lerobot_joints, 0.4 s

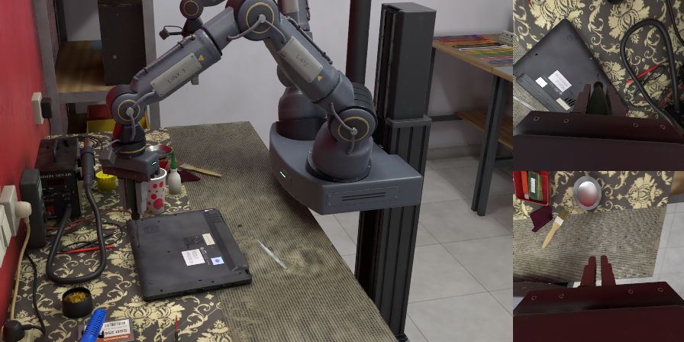R joints 0 3 -23 111 -20 60 -13, 341 -377 233, 0 0 -100, 0 -100 0, 8. L joints -13 47 -29 75 1 59 46, 567 266 149, -1 0 -100, 81 -59 0, 26. Torso joints 497. Base. Camera 588 1452 747, -22 -89 -41, -97 23 1
{"right_j1.pos": -0.3, "right_j2.pos": 2.9, "right_j3.pos": -22.7, "right_j4.pos": 111.5, "right_j5.pos": -20.1, "right_j6.pos": 59.6, "right_j7.pos": -13.4, "right_grip.pos": 7, "left_j1.pos": -12.7, "left_j2.pos": 46.9, "left_j3.pos": -28.9, "left_j4.pos": 75.1, "left_j5.pos": 0.9, "left_j6.pos": 59.3, "left_j7.pos": 46.1, "left_grip.pos": 24, "t1.pos": 497.4, "forward.pos": 0.0, "left.pos": 0.0, "turn_left.pos": 0.0}

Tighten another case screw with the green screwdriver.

{"right_j1.pos": -0.2, "right_j2.pos": 2.9, "right_j3.pos": -22.8, "right_j4.pos": 111.5, "right_j5.pos": -20.0, "right_j6.pos": 59.5, "right_j7.pos": -13.4, "right_grip.pos": 8, "left_j1.pos": -16.8, "left_j2.pos": 48.8, "left_j3.pos": -40.3, "left_j4.pos": 75.9, "left_j5.pos": 11.1, "left_j6.pos": 59.0, "left_j7.pos": 86.5, "left_grip.pos": 0, "t1.pos": 497.4, "forward.pos": -0.1, "left.pos": 0.0, "turn_left.pos": 0.0}
